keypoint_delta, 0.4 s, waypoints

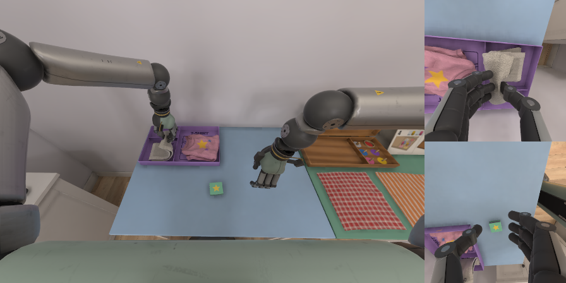R 167 486 227, -18 98 0, -2 0 -100, 47, tips 0 -33 145, 23 32 147, 0 32 146, -23 32 147. L -221 523 443, -14 99 0, -99 -14 1, 5, tips 0 15 148, 23 -13 146, 0 -8 144, -23 -13 146. Base. Head 0 52. Camera 1450, 0 79 62, 100 0 0

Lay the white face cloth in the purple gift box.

R499500500501500504501500495t500500500i500500500m500500500r500500500 L415555503561506500551495500t500493498i500500500m500508497r500500500 B500500500
